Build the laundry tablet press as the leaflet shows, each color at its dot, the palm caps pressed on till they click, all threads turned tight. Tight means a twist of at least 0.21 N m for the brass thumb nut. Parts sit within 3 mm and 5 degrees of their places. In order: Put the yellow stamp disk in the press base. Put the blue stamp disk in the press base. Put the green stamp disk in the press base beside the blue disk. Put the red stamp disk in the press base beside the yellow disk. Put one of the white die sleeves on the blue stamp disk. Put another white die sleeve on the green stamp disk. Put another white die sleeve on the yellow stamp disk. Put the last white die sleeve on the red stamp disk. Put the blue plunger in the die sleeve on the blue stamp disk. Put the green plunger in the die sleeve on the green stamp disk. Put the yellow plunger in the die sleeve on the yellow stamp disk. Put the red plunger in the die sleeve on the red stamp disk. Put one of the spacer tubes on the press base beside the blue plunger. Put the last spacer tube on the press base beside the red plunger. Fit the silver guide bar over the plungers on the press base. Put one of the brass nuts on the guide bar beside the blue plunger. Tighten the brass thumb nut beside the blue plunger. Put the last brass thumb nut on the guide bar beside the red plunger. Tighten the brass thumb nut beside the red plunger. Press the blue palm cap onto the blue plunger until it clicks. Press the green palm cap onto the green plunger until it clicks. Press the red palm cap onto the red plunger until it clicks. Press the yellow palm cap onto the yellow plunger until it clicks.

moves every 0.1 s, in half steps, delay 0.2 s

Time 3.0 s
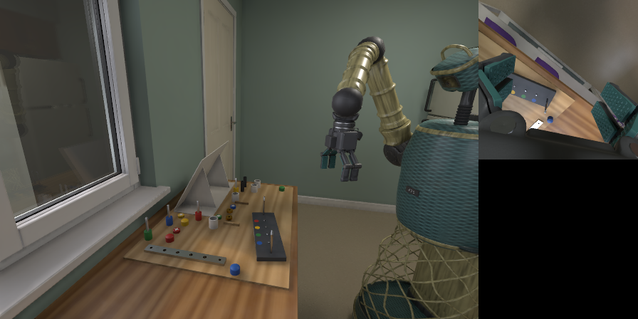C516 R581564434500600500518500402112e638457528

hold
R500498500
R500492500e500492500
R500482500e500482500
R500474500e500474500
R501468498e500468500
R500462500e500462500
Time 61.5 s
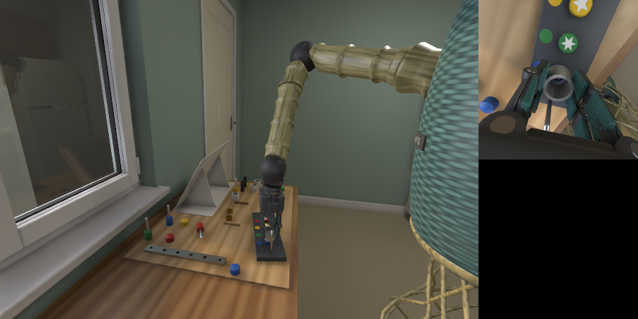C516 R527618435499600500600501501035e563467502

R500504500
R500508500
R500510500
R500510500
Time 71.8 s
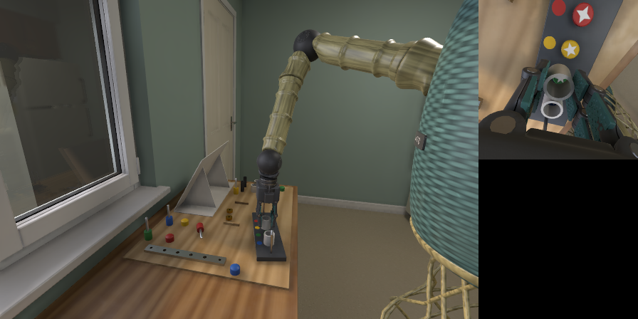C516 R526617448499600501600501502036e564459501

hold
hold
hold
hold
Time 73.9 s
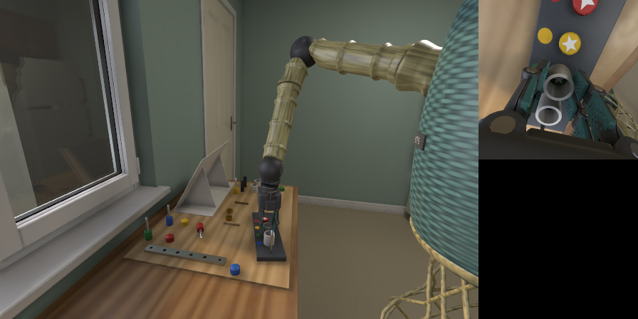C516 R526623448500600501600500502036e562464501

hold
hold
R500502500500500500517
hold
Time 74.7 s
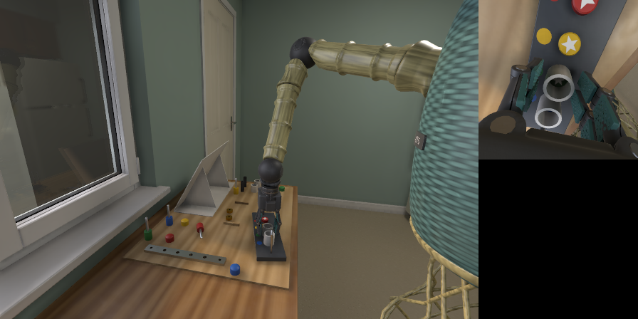C516 R526624448500600501600500501053e562464501

R499456512e526462508
R497434529e542442510
R498428552e556432514
R495436577e567440519
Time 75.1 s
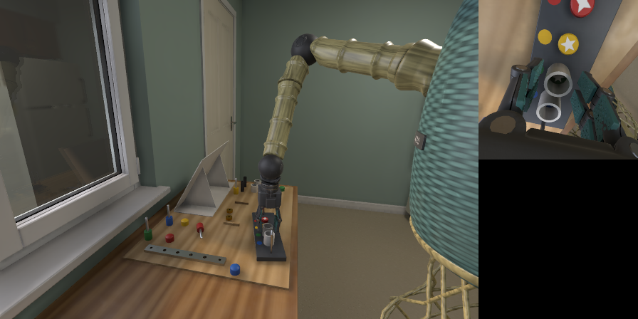C516 R526617450500600501600500501053e567456502

R494452600e574456527
R493468609e575480532
R493480612e571498534
R493490612e565512535
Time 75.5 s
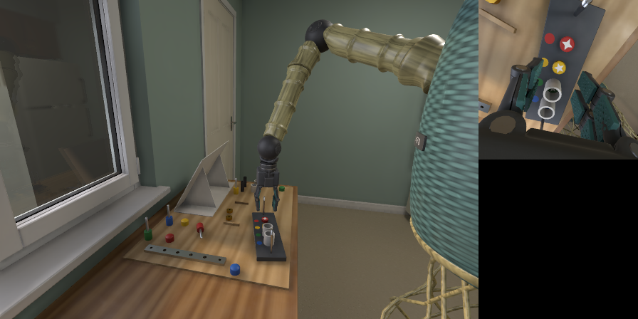C516 R525604471500600500600500501053e583447507

R493498612e556520531
R492502614e553524529
R493506612e548528526
R492508614502502501500e542532524
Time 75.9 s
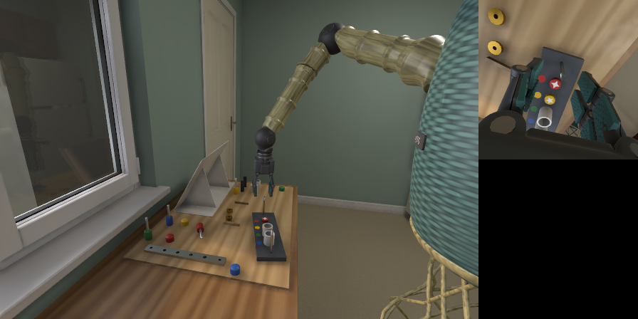C516 R524603495500600500600500501053e596451515

R492510614e536536522
R493512612e528538519
R493514612e520540516
R493516612e514544515
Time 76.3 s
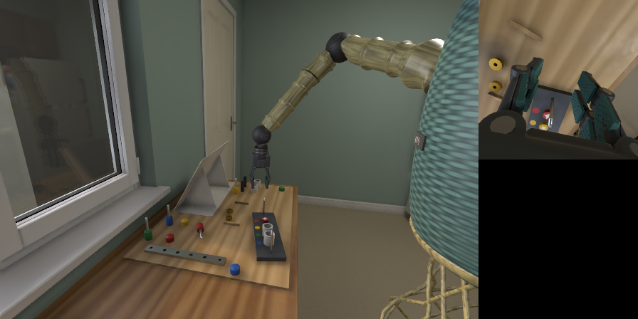C516 R523605517500600500600500500053e605459520

R493518612500502500500e508548513
R494524610e499548509
R493532605e488552506
R494540593e485556504
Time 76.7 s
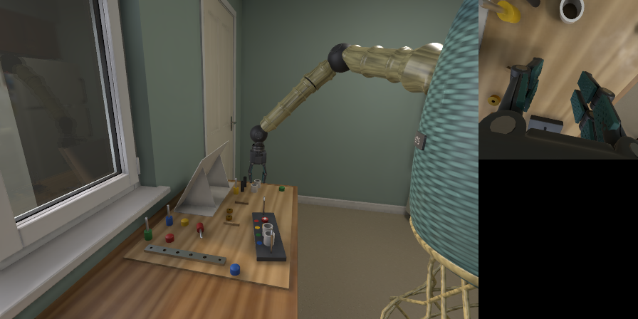C516 R522608541500600499600500499053e607469522

R496540570e483554503
R497536539
R498524513
hold
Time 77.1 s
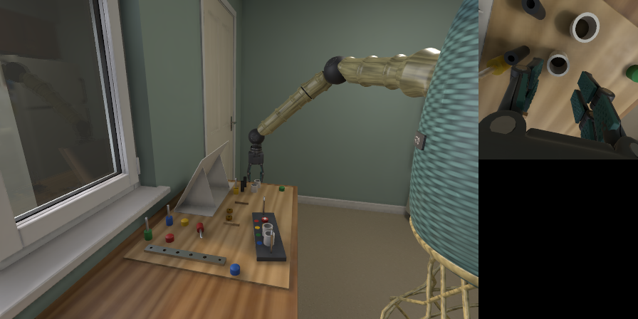C516 R521617559500600499600500499053e603481523

R498500496
hold
hold
hold
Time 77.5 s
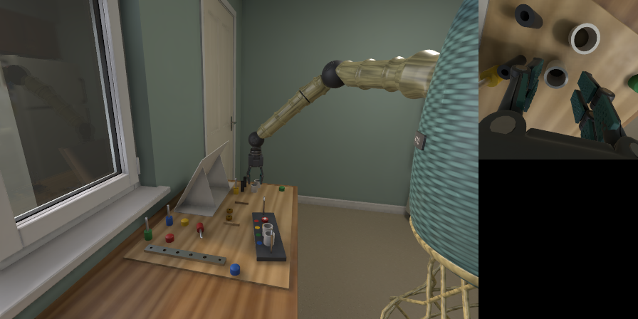C516 R521619560500600500600500499053e603481523

hold
hold
R501496496
hold
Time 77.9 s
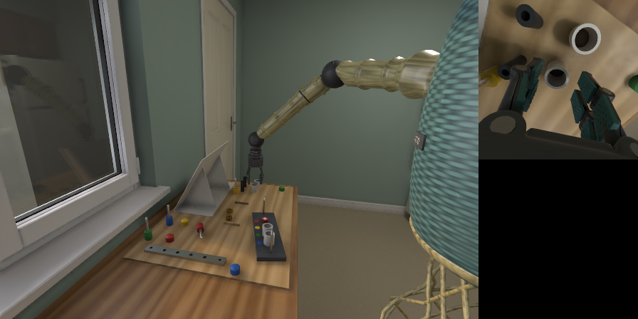C516 R521619560500600500600500499053e603481523

hold
hold
R499506497
R499516497
R498528496
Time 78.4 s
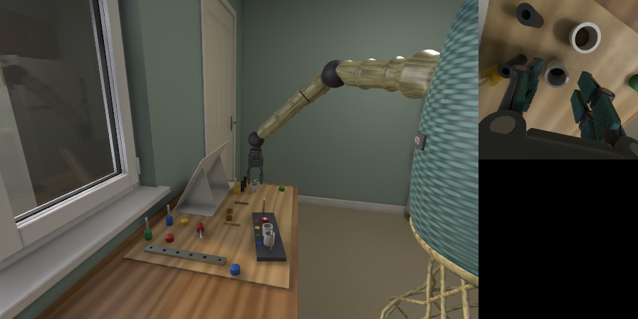C516 R521619560500600500600500499053e603481523

R498534496
R498530496
R499520497
R500508500
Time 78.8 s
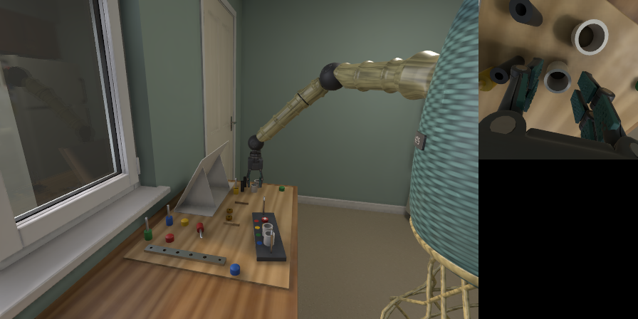C516 R520626559500600500600500499053e600486522

hold
hold
R499498497500500500460
R499498497501500498460
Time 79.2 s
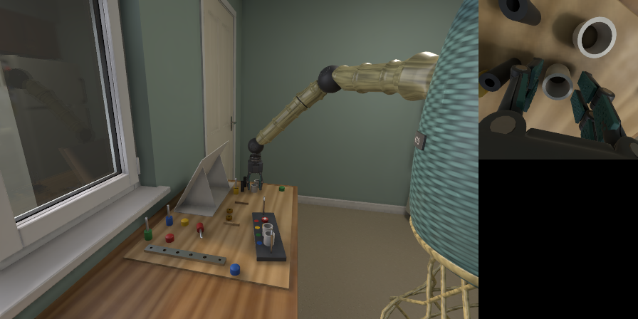C516 R520628559500600500600500499053e599487522

R501498498501500498460
R500498500500500500461
hold
hold
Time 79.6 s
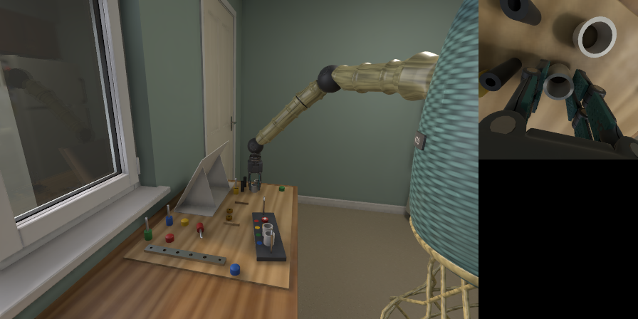C516 R520628559501600500600499499035e599486522

R499498497
hold
hold
hold
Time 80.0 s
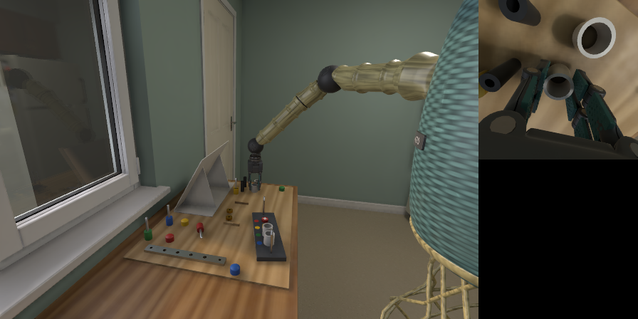C516 R520628559500600500600500499035e599486522

hold
R501486496
R500470490
R502448470
R504434445e529442503
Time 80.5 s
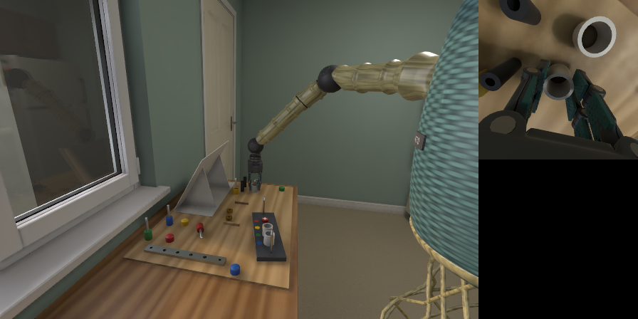C516 R520625559500600500600500499035e600484522

R506432421
R506440407
R504448399
R505456394498498499500
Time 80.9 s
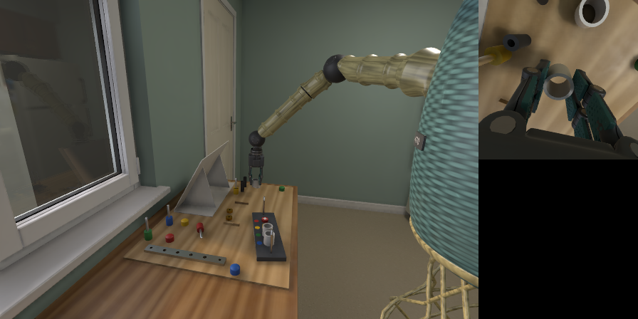C516 R521613546500600501600500499035e605470522

R506460392e501448488
R507464391e495452487
R507468391e487454484
R506470390e482454480
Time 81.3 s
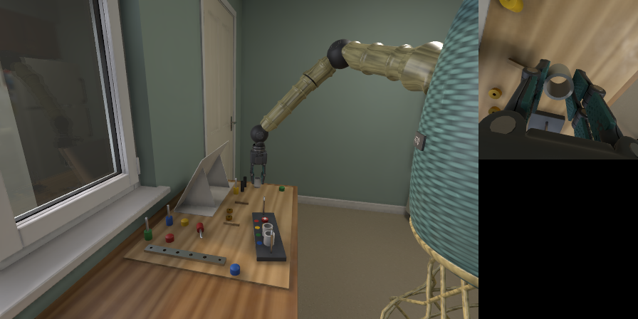C516 R522604524500600501600500500035e605458519

R507474391e476456479
R507476388500498500500e468460476
R507482388e460464473
R507490388e452472472
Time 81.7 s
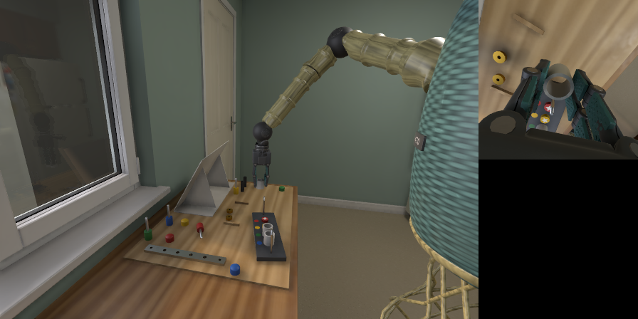C516 R524598498500600501600500501035e600448515

R508504389e441480469
R509518392e431490467
R508538401e423508467
R505554416500500500500e422530473
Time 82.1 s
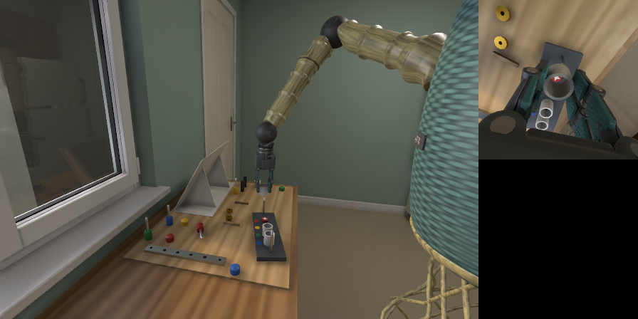C516 R525598477500600501600500501035e587443508

R503574439e428552482
R502580462e442562492
R502566482e463554497
R502540494e483534500
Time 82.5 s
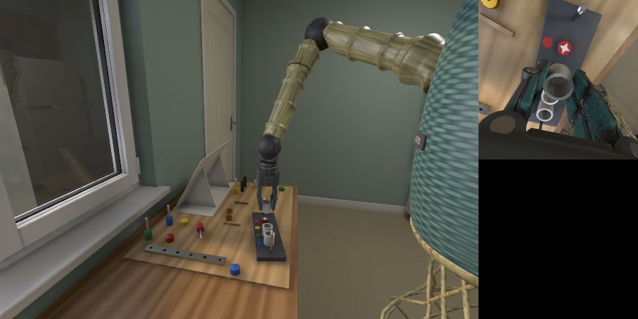C516 R526611461500600501600500501035e571452503

R501516498e496516502
R501504498
hold
hold
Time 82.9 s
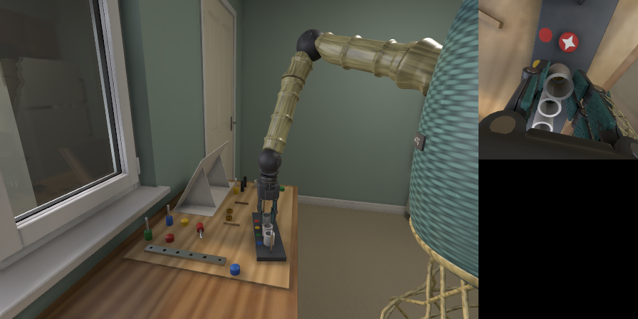C516 R527619460500600501600500501035e569457503

hold
hold
R500498500
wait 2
R500500500
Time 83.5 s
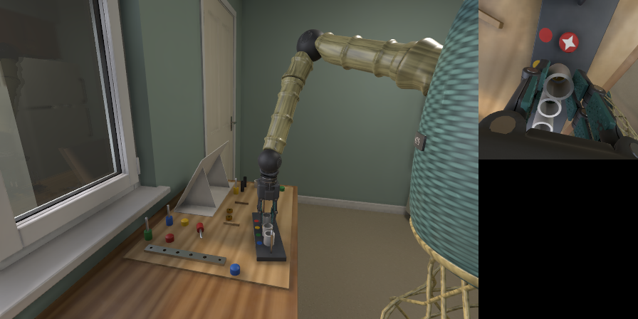C516 R527619460500600501600500501035e569457503

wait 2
R500500500
R500504500
R501506498
R501508498
R500508500500498500500
R500508500
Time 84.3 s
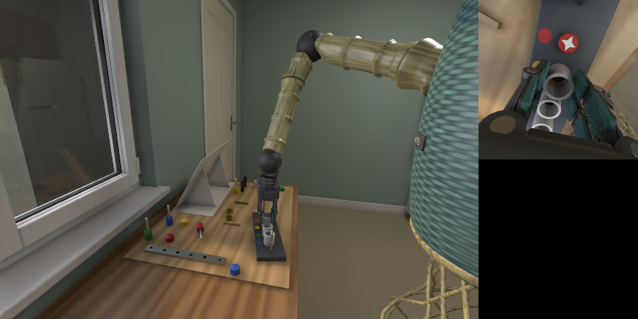C516 R527620460500600501600500501035e568458503

R500508500
R501510498
R501510498
R498508499
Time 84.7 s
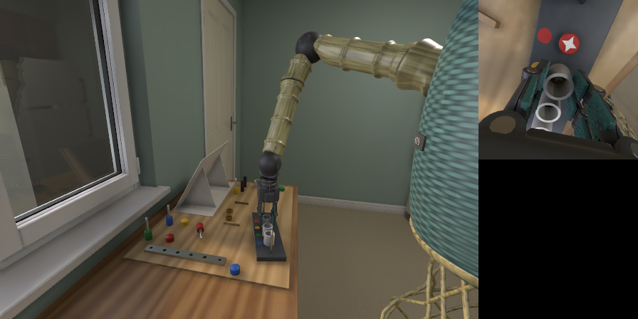C516 R527622460500600501600500502035e567460503

R498504499
hold
hold
R500502500500500500518
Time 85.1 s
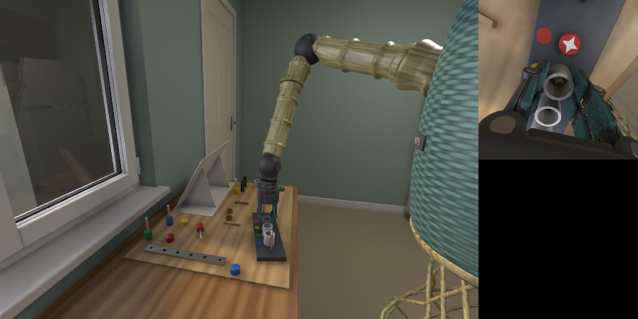C516 R527623460500600501600500502035e567460503

hold
hold
hold
R501492498
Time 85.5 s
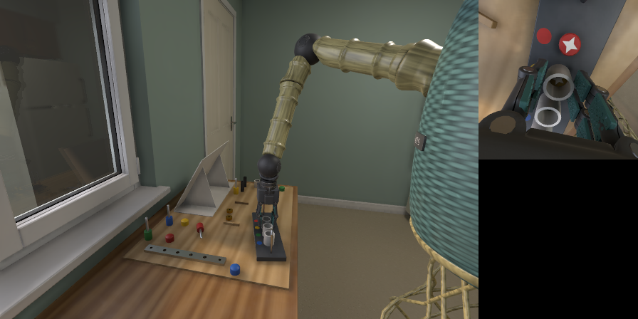C516 R527623460500600501600500502053e566461503

R501480498
R500464500e516472501
R499450502e525460505
R499454519e530462506
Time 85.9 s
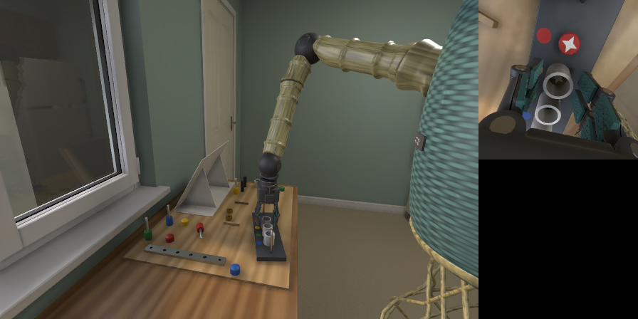C516 R527621460500600501600500502053e568457503

R500474546e536476515
R498492574e541492521
R497498595e550500527
R499500607500502500500e558508533
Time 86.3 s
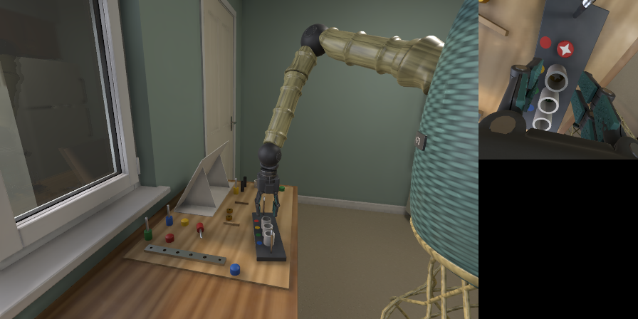C516 R527613469500600501600500502053e576452506

R500500609e561514535
R498502608e559520534
R497502607e556524531
R498502608e551526528
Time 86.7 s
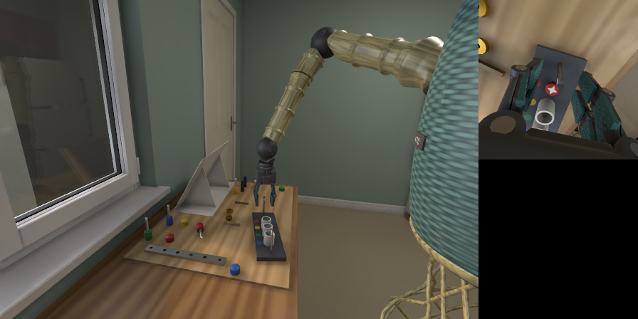C516 R526613490500600500600500501053e589455513

R498502608e548530526
R498502608e545534523
R498502608e541534521
R498502608500502500500
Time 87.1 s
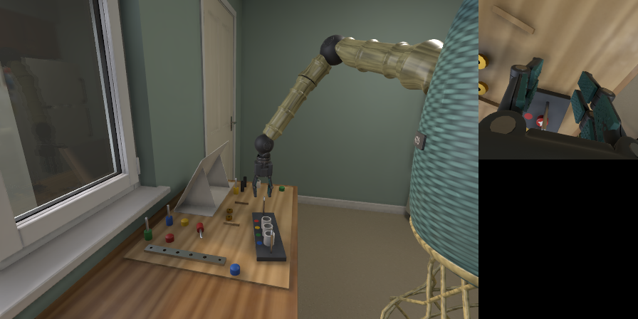C516 R526614514500600500600500501053e601461519

R500504609
R497504607
R497504607
R497504607e510544510
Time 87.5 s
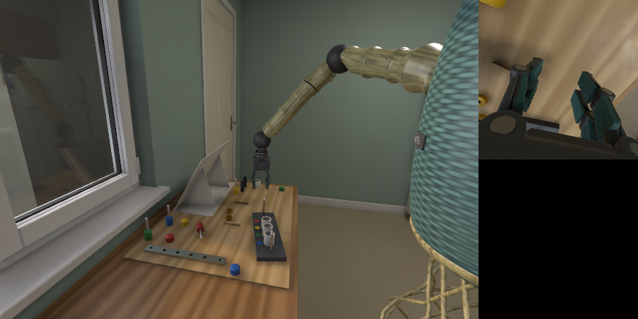C516 R526615540500600499600500500053e607469522

R498506608
R501508605
R497510595
R498512577
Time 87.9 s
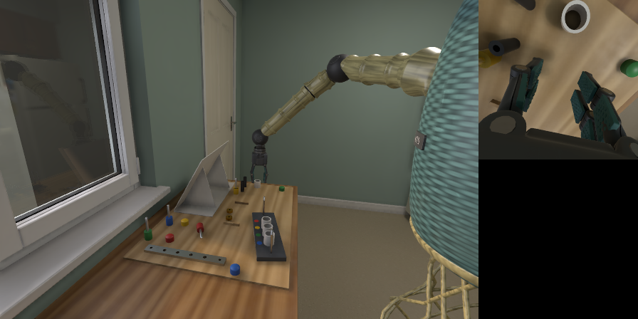C516 R526616563500600499600500500053e607479524

R498512549
R497508525
hold
hold
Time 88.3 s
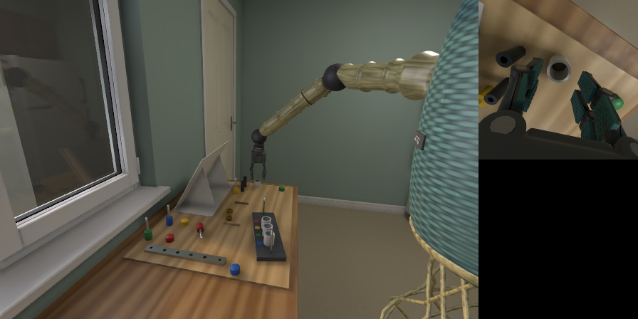C516 R526619575500600499600500500053e604486524

hold
hold
hold
hold
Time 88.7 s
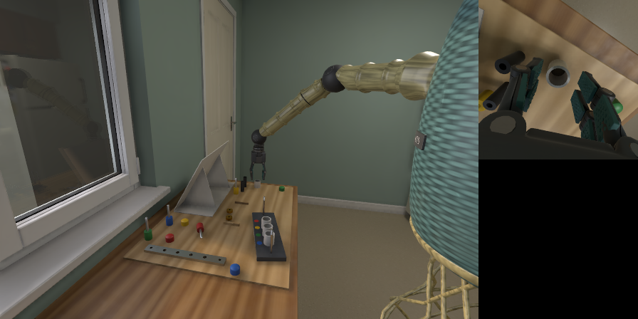C516 R526619576500600500600500500053e604486524

R499498497
hold
R499498497
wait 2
R499506497
R499516497
R501530496
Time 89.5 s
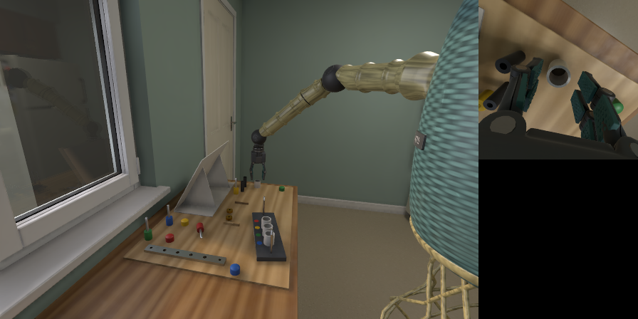C516 R525619576500600500600500500053e604486524

R501536498
R501532498
R499522497
hold
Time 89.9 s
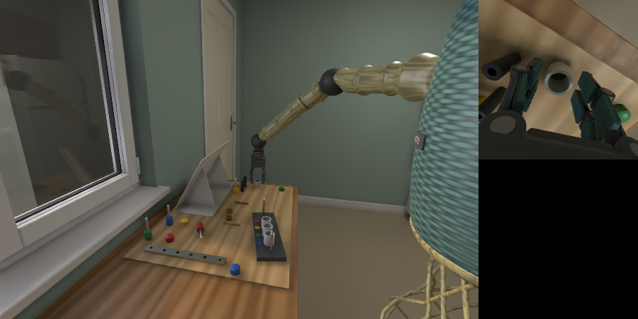C516 R526627575500600500600500500053e601491523

R501500498
R501498498500500500460
R501498498500500500460
R498498499500500500460
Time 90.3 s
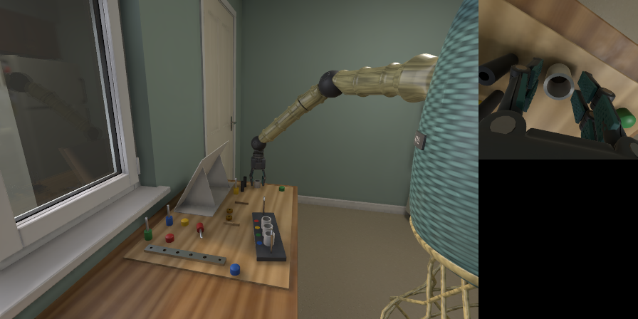C516 R526628575500600500600500500047e601492523

R498498499500500500462
hold
hold
R501488491e508492503
R502478480e517478504
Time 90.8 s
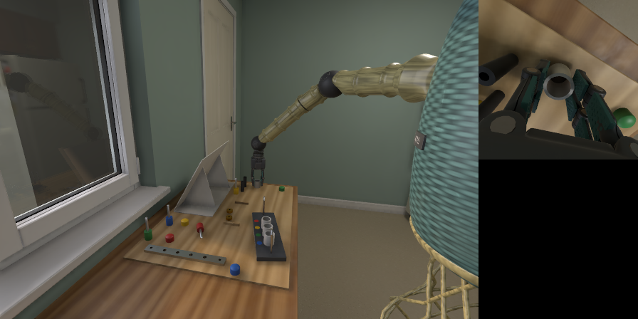C516 R526628575500600500600500500036e601492523

R500466454e521460505
R499458431e522444503
R500456412e522436500
R500458401e520440499
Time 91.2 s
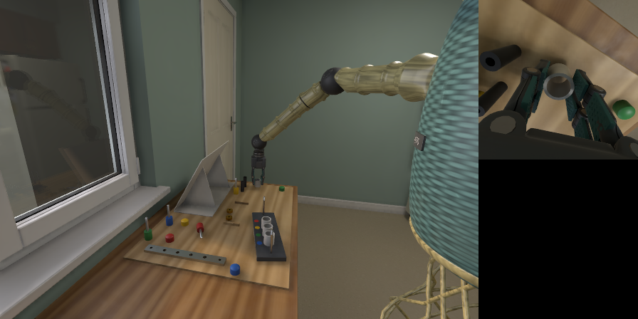C516 R526623569500600500600500500036e605483524

R501460396
R501460396
R501462396
R499462395e498448489
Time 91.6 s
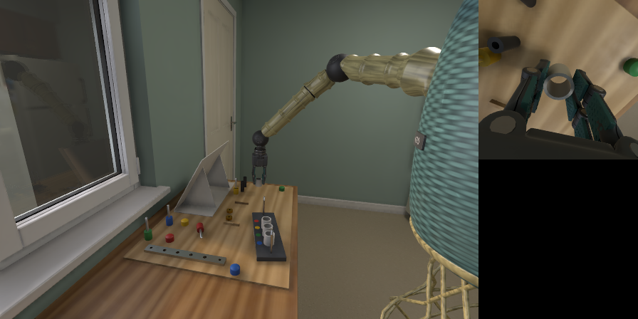C516 R526613546500600501600500500036e608470523

R499462395e496450488
R501462396e489450485
R500462398e485450483
R500464398500498500500e484452481
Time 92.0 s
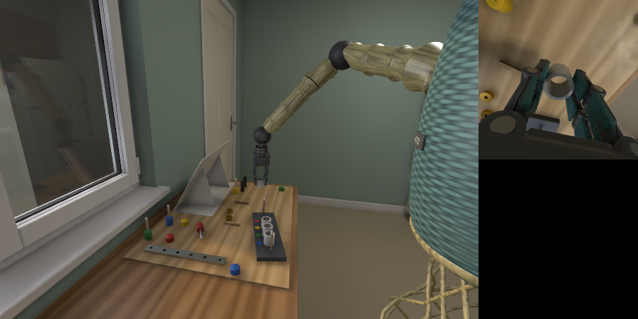C516 R526606526500600501600500500036e607458520

R500464398e479452478
R503462397e475454476
R501464396e474454475
R500470398e465460473
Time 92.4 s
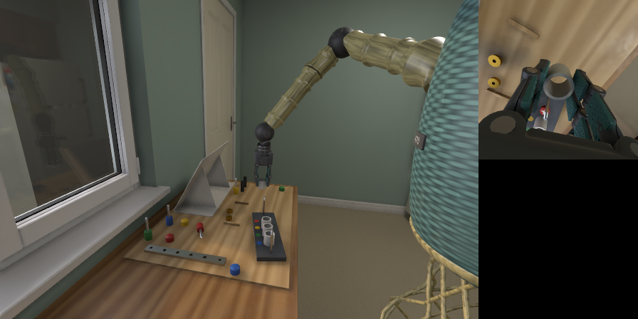C516 R526598502499600501600501501036e602447515

R500488401e453474473
R500514408e439492472
R501550425e427518476
R500576444e423542481
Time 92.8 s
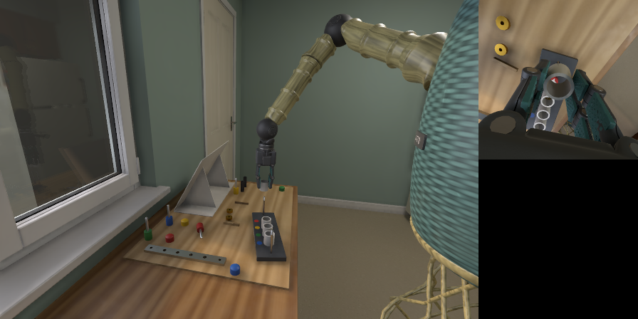C516 R526594483500600501600500501036e592441509

R501590467e430556488
R501586484e446560494
R502562494e465548498
R501538498e481530499
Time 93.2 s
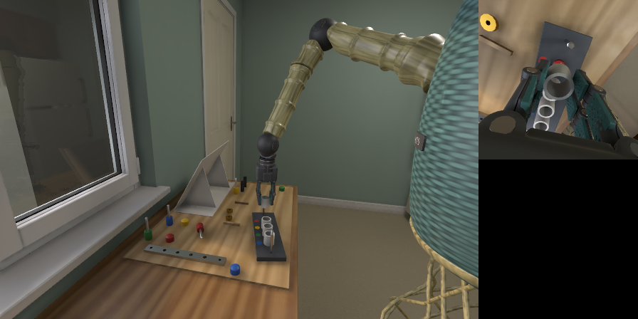C516 R526613473500600500600500501036e577451506

R498516499e492514502
Re497506501
hold
hold
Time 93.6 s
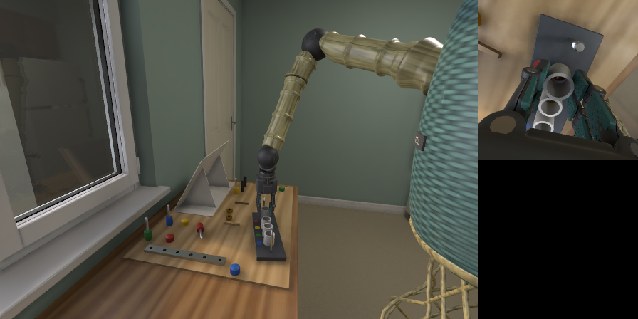C516 R526618472500600500600500501036e574456506

hold
R501498498
R501500498
R503504499
R503508499
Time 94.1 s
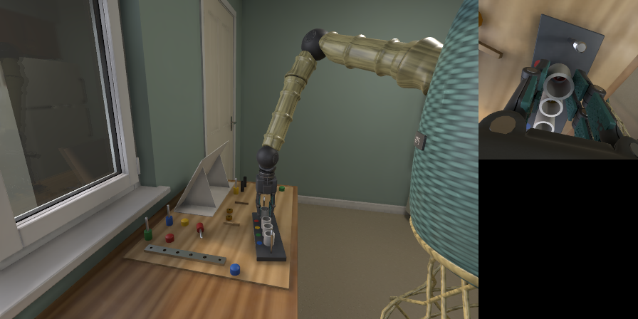C516 R526618472499600500600501501036e574456506

R501508498500498500500
R500508500
R500508500
R501508498
